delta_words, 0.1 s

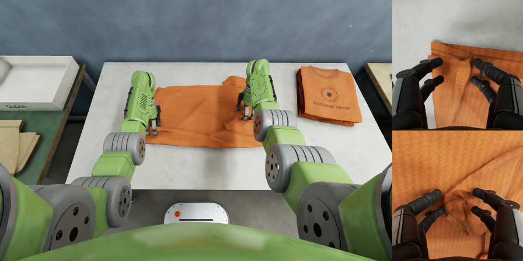R 246 783 494, 0 98 -18, 14 -18 -98, 51, tips 18 -33 146, 18 34 146, -18 33 146, -18 -34 146. L -206 783 404, 0 94 -34, 0 34 94, 51, tips 18 33 147, 18 -33 147, -18 -33 147, -18 33 147. Base. Head 0 63. Camera 812, 0 89 45, 100 0 0

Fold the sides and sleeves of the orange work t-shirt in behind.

R left 1 away 1 tipaway 0 close 1t500500500i500500500m500500500r500499500 L down 1 away 1 open 1t500500500i500500500m500500500r500500500 B500500500
